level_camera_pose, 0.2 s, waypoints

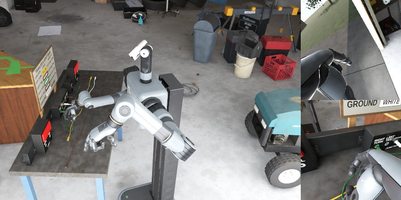R -533 1281 1561, -15 86 -49, -76 22 61, 11, tips 17 27 107, 26 65 109, 6 44 75, -13 40 66. L -178 825 837, 0 100 0, 94 0 34, 71, tips 17 13 122, 29 -105 124, 6 -44 75, -13 -40 67. Base. Camera 2251, 2 57 82, 100 -3 0
R367820640485586451424522561011t500500500i500500500m500500500r500500500 L455706459500600500594500534071t500500500i500500500m500500500r500500500 B500500500

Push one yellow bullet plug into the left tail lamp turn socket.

R368823633490587451415518549012t499500500
